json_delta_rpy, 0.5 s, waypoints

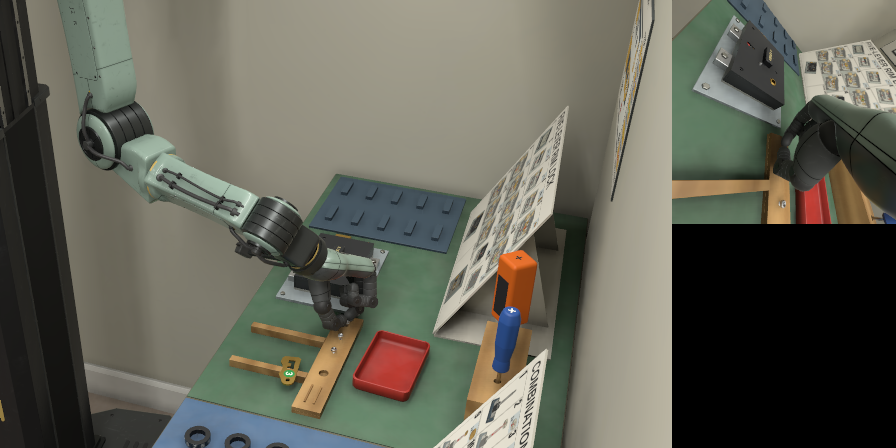R 520 -108 16, 26 -14 -96, 56 83 3, 0, tips 23 44 129, 25 66 131, 8 54 75, -13 52 67. Base. Camera 631 -1249 899, -10 85 -52, 99 14 4

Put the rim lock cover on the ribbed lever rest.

{"arm": {"position": {"x": 0.0, "y": 0.0, "z": -0.1}, "grip": 0.06, "thumb": {"thumb_x": 0.0, "thumb_y": -5.9, "thumb_z": 0.0}, "index": {"index_x": -1.0, "index_y": 8.1, "index_z": 0.0}, "middle": {"middle_x": 0.0, "middle_y": -0.7, "middle_z": 7.7}, "ring": {"ring_x": 0.0, "ring_y": -1.4, "ring_z": 6.5}}}
